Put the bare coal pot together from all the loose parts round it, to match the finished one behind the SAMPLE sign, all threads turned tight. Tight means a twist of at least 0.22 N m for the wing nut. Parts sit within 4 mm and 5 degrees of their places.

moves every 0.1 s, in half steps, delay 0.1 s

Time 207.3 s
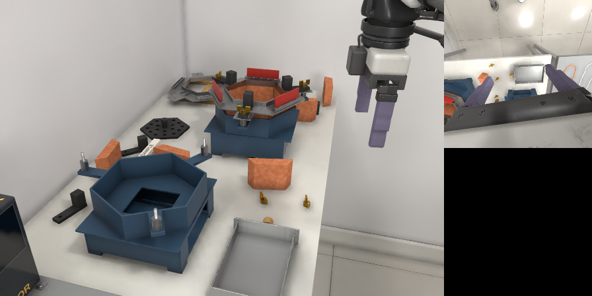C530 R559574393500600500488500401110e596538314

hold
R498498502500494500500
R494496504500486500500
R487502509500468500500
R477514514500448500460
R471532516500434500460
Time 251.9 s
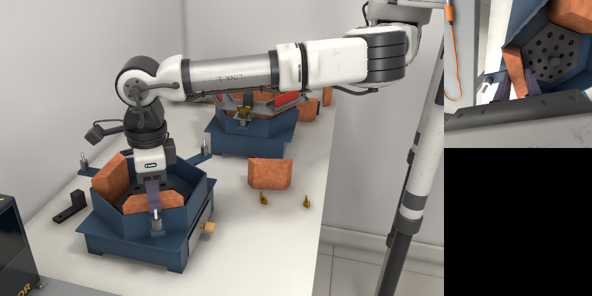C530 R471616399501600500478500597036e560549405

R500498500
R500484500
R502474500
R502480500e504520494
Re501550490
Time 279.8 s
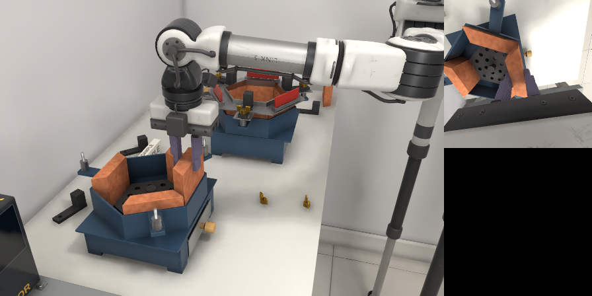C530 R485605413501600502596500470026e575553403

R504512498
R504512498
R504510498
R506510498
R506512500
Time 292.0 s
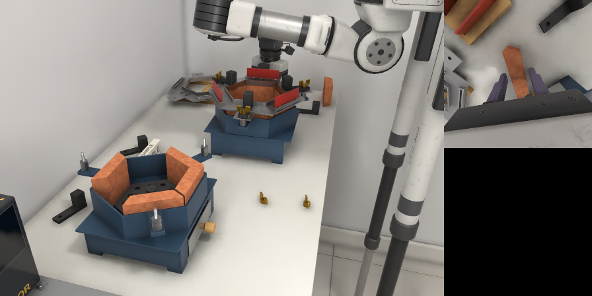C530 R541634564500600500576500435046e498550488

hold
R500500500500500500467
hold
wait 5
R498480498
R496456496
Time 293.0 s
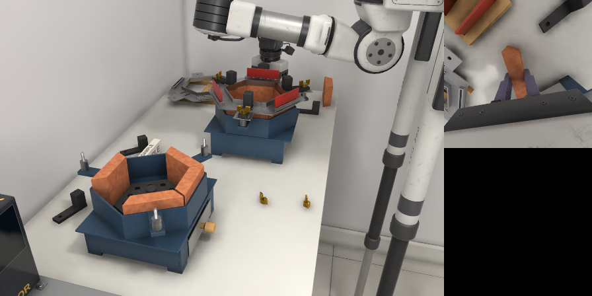C530 R541634564500600500576500435026e498550488

R493422490500502500500
R489396485
R485380481500504500500
R480374477
R480372475500504500500e511468453
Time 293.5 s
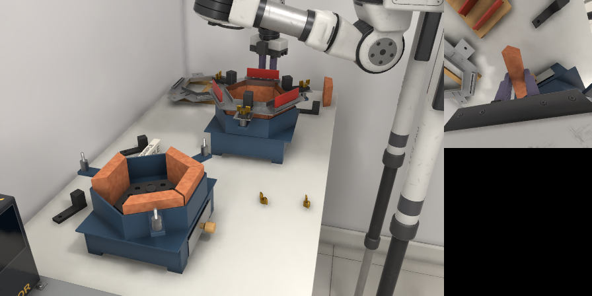C530 R539616562500600500575500434026e500539481

R478376471500504500500e503496458
R471388464500506498500e503500454
R463404453498508498500
R447434434498510500500
R434466416500512500500e521500400
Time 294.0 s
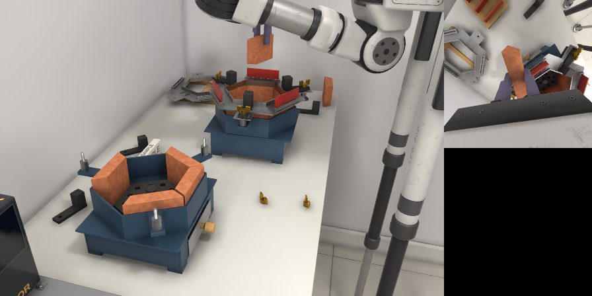C530 R531583553501600500572500430026e502534468

R425490403500514500500e524518386
R422502395500516500500e526534390
R422506393500516500500e534534391
R424508393498516500500e551508394
R426508393498516500500e561496399
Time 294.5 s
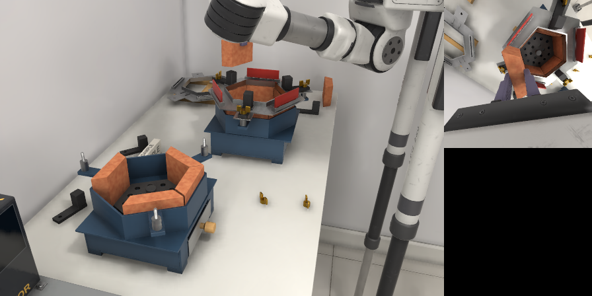C530 R512580528501600501562500422026e508540439

R426508391500516500500e560506412
R428508389500516500500e564500419
R430508389500516502500e561506430
R432506389498516502500e558506440
R434508386498516500500e557498450
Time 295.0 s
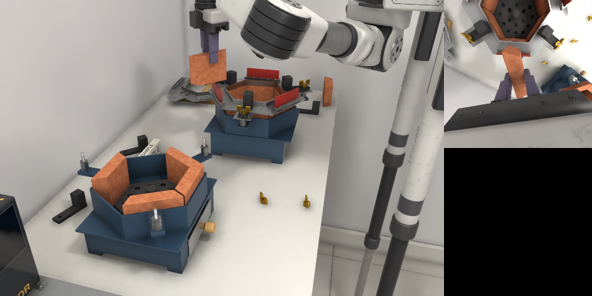C530 R493582500501600501550500413026e524541417

R436508384500516500500e551504456
R438508386500516500500e543510463
R440510384500516500500e542496471
R440510384498516500500e537494477
R442508384498516502500e527508480
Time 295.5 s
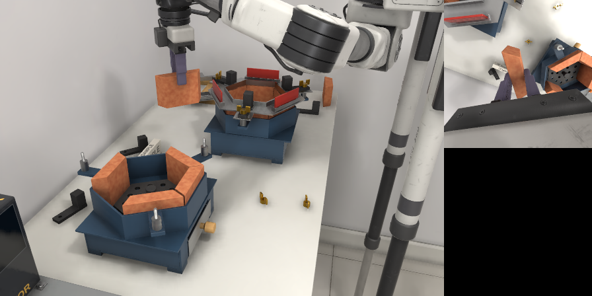C530 R476585470501600501536500407026e537542405

R446512388500516502500e515520485
R453522399500514500500e511522487
R462532414500512500500
R474532446
R488530471498504500500
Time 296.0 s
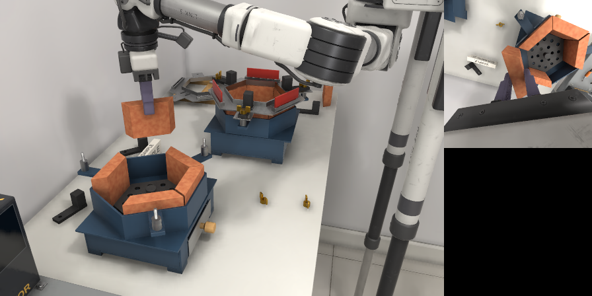C530 R463591442501600501524501403026e541546401

R495516490
hold
R500498502
hold
hold
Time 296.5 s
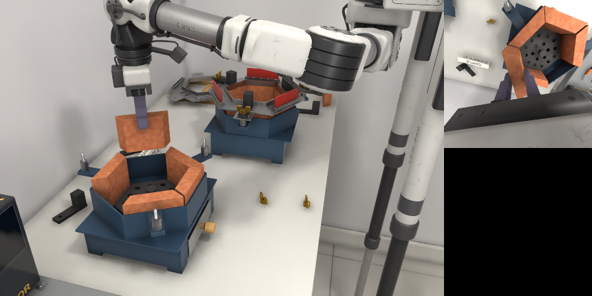C530 R461595438501600500522500402026e542549401

hold
hold
R502498502
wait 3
R498498500
R498500502500500502500
R498502502
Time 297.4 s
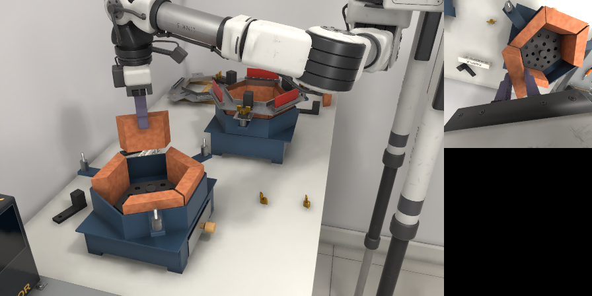C530 R461595439501600500522500402026e542549401

R498506500
R500508500
R500510500
R500510500
R500510500
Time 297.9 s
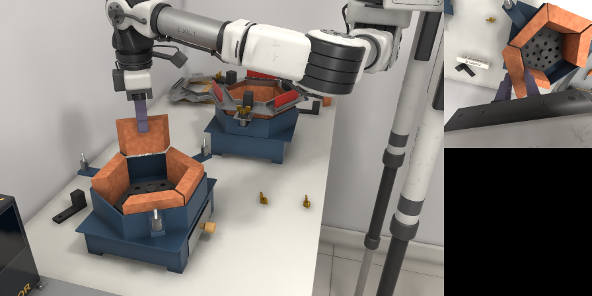C530 R461597439500600500522500402026e542550401

R502510498
R502508498
R500508498
R500508498
R500510498
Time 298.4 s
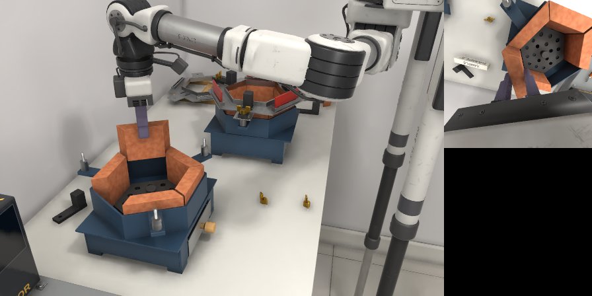C530 R461600439500600500522500402026e542551400

R502510500
R502510500
R500510500
R500510500
R500510500
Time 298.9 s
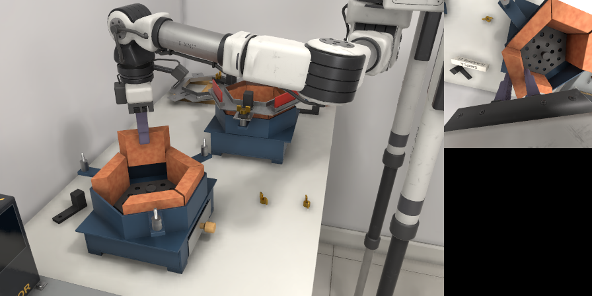C530 R461604439500600500522500402026e542553400

R500508500
R500508500
R500510502
R500510502
R500510502
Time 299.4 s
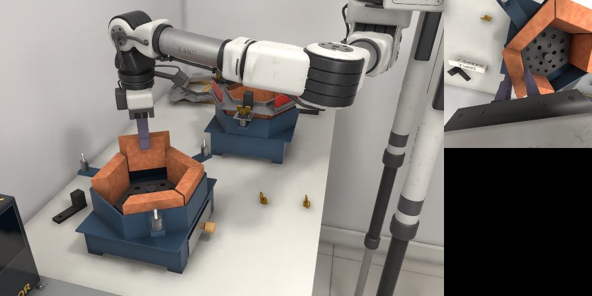C530 R461607439500600500522500402026e542554400

R500510500
R500510500
R500508500
R500508502
R500510502
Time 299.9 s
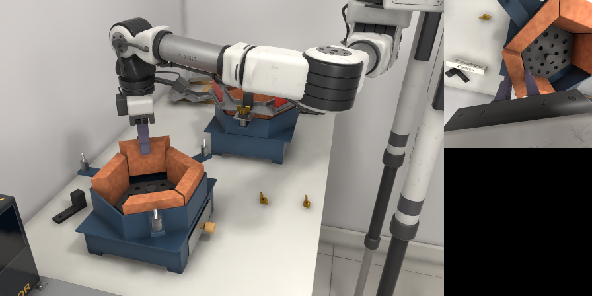C530 R461610439500600500522500402026e542556399

R500510500
R500510500
R500510500
R500510500
R500508500
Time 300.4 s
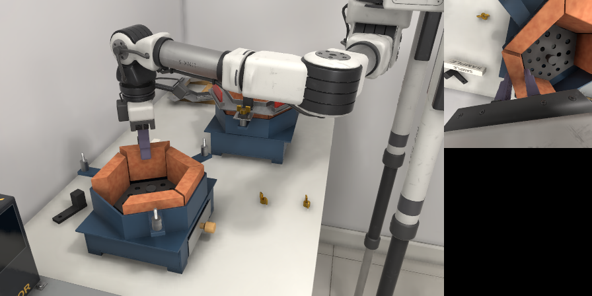C530 R461613439500600500522500402026e542558399

R500508500
R500510500
R500510500
R500508500
R502504500
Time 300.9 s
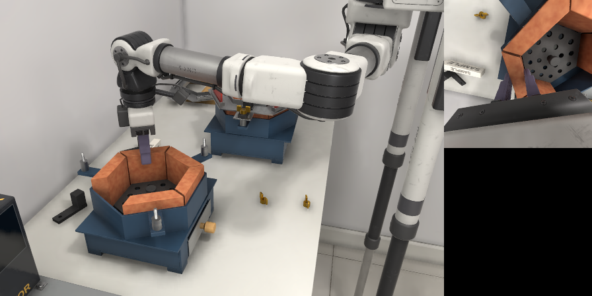C530 R461616439500600500522500402026e542559399

hold
hold
R500498500
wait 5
R502500500500500500510
hold
hold
hold
R500490502
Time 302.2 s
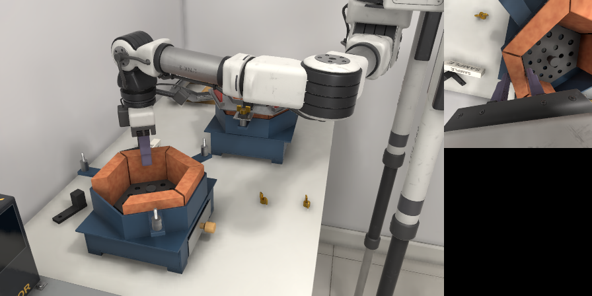C530 R461616439500600500522500402036e542559399

R500472502
R501446508500498500510
R501422518
R509420541500494500500
R519440571500490500500
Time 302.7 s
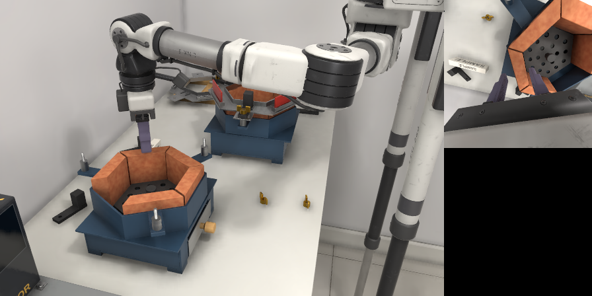C530 R461605441500600500523500403046e541554400

R531466598500484500500
R540484615500482500500
R549494623500480500500
R555498624502480498500
R559498622502478498500
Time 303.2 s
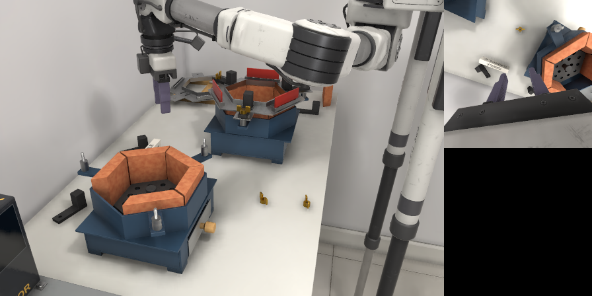C530 R470596466500600500536500407046e536546405

R561498620502478500500
R565498620500478500500
R568500617502478500500
R570500615502478500500
R574498613502478500500
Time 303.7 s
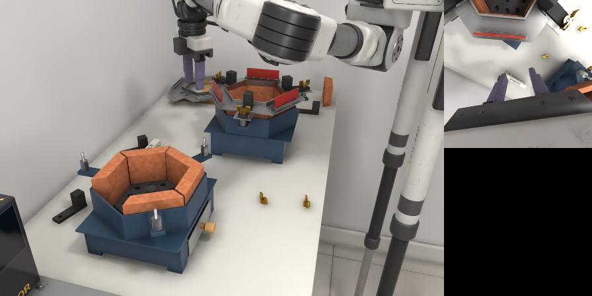C530 R487596497500600500554500416046e525541416

R578498613500478500500
R582500611502478498500
R584500606502478498500e444500586
R587500602502478500500e446504592
R591504600502478500500e453498602
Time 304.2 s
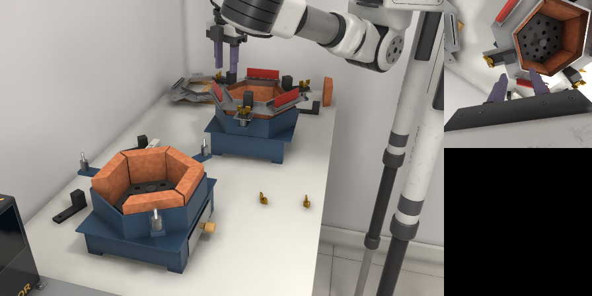C530 R508596525500600500570500428046e512534435

R595508596500478500500e454510612
R597514591500478498500e462506617
R599522589502480498500e476492620
R598530585502480500500e479512626
R600538581502478500500e483530632
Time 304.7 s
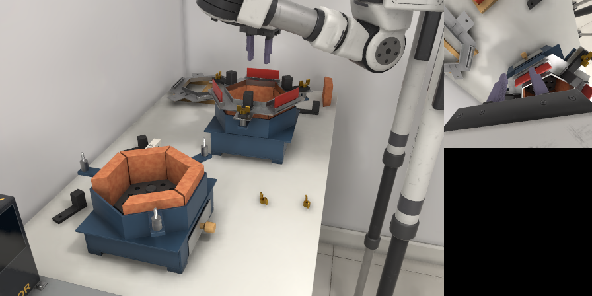C530 R532599550500600500582500443046e502534465

R602546577502478500500e497522633
R603546573502480500500
R605546571500480500500
R605546569500480500500
R607546567502480500500
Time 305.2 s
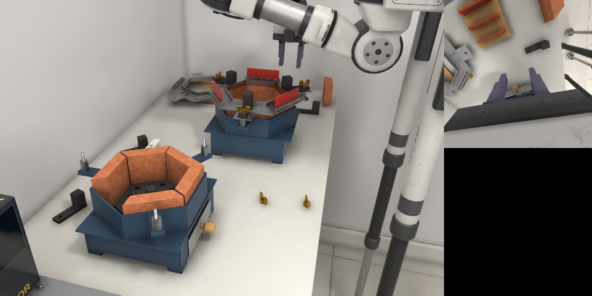C530 R560610569500600499591500459046e503538501

R609544563502480500500
R608544557502480500500
R604546551502482498500
R583542538502486498500
R556532522502492500500
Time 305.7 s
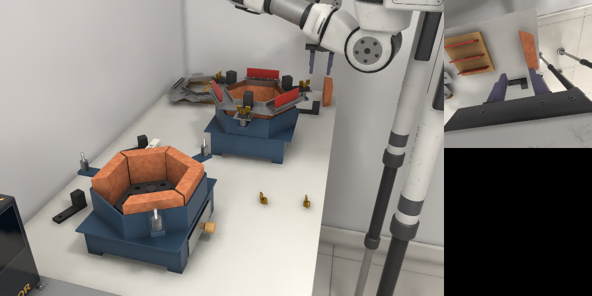C530 R588622585500600499597500476046e518542532

R531520512502496500500
hold
hold
R498500500
hold
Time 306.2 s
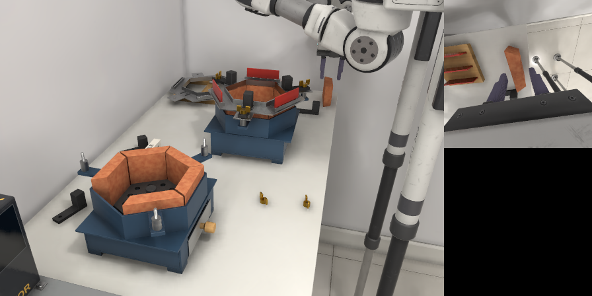C530 R596627588500600500598500480046e523545539

hold
hold
R498500500
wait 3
R498508496
R496518494
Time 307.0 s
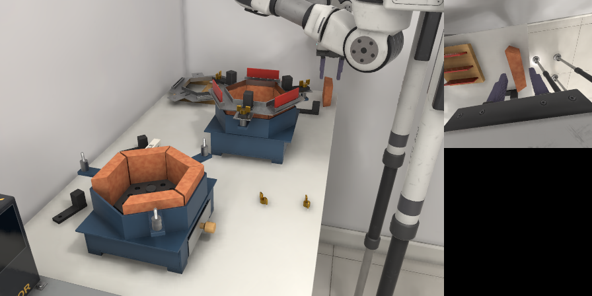C530 R596627588500600500598500480046e523545539

R496526496
R498530498
R500526500
R500518500
R500510500
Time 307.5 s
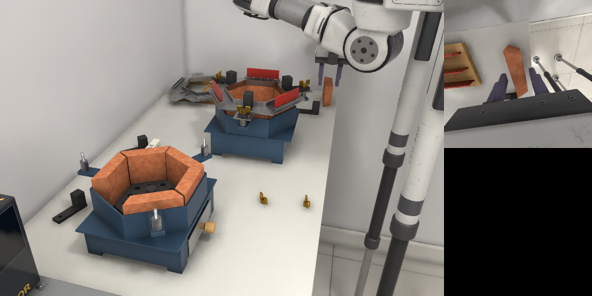C530 R595633587500600500598500480046e523548540

hold
R500500500
R500498500500500500460
R500498500500500500460
R500500500500500500460
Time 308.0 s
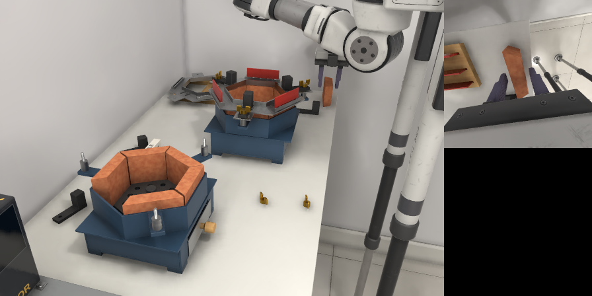C530 R595634587500600500598500480046e523549540

R500500500500500500460
R500500500500500500473
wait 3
R496482498
R488460497500498500500
R467436490500496500500
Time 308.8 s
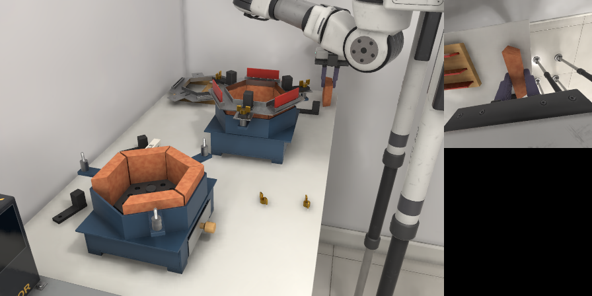C530 R595633587500600500598500480026e522548539

R447418482500494500500
R424414467500492500500
R409418454500490500500e445466400
R400424447498488500500e444470386
R398424443498486500500e448488383
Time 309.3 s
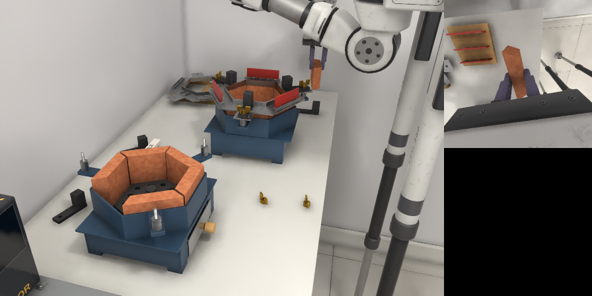C530 R579614580500600500599500486026e512538522

R399424439500486500500e454504381
R401426437500488500500e465500380
R403426435498488500500e477490379
R403426433498486500500
R403434429500486500500
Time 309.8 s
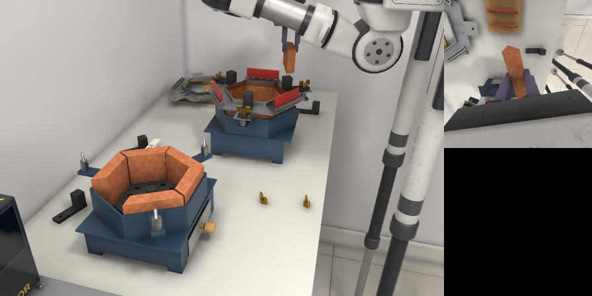C530 R553594565500600500600500497026e502536491

R400446425500486500500
R398462419498486500500
R398478413498484500500e520504378
R397488409500484500500e527508378
R399492405500484500500
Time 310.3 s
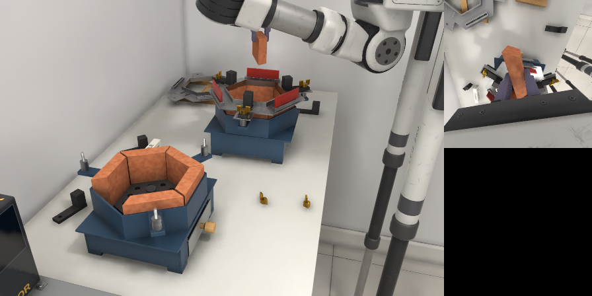C530 R527582545500600500599500510026e503536459

R403496401500484500500
R404500396500484500500
R408502394500484500500e548514408
R412506392498482500500e552508414
R416508390498482500500e561488424
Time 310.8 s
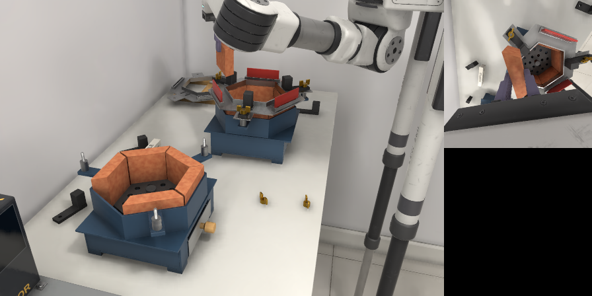C530 R502582519501600501597499525026e513541431

R420508387500484500500e563488429
R424508383500484502500
R427510381500484502500
R431510381498484500500
R435510378498484500500
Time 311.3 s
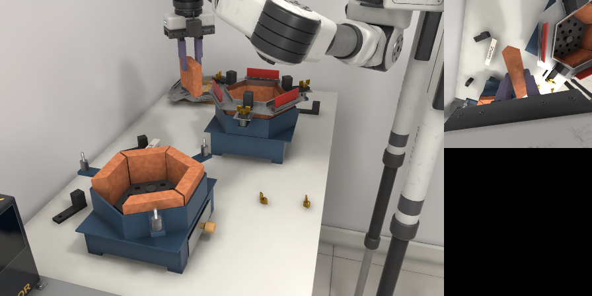C530 R481584489500600501592499539026e527542413

R439510376500484500500e546494467
R441508374500484500500e544484473
R445506374500484502500e535494478
R449508373500484502500
R453510371498486500500
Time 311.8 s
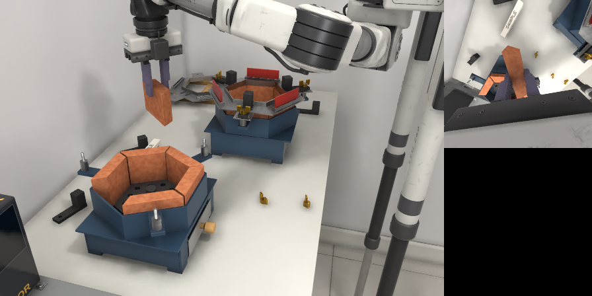C530 R465587457501600501586499552026e538542405

R457510371498486500500
R459510371500484500500
R463510370500484500500
R471514378500486502500
R478516391498490502500
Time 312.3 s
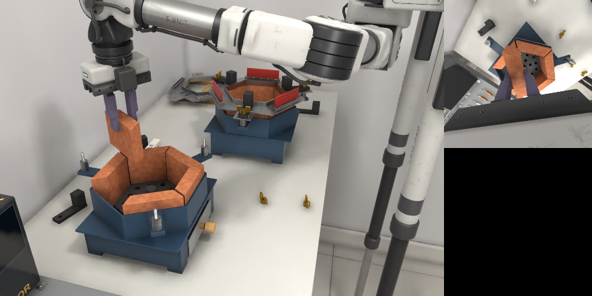C530 R454590423501600501578498563026e540545402

R488518421498492500500
R495516456
R499510482
hold
hold
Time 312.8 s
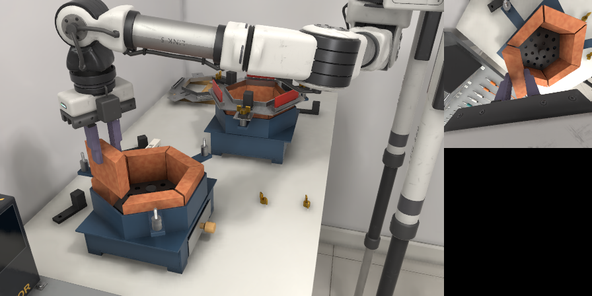C530 R451595405501600501574499568026e540548402

hold
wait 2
R498500500500498500500
R496502498
R496506498
R500508498498500502500
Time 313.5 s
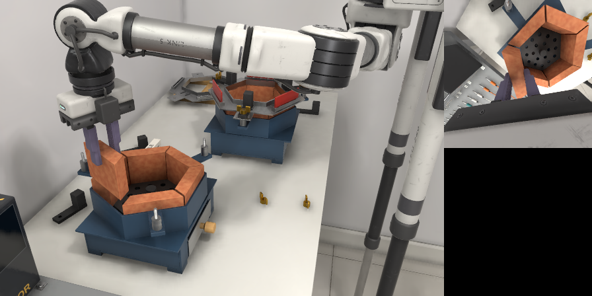C530 R450595404501600501573499568026e540548402

R500508500
R502508500500500500500
R500510502
R500510500
R502508502
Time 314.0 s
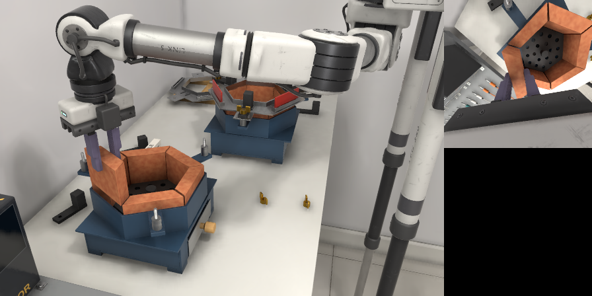C530 R450598404500600500573500568026e540550401

R502508502
R502510500
R500510500
R502510500
R502510502
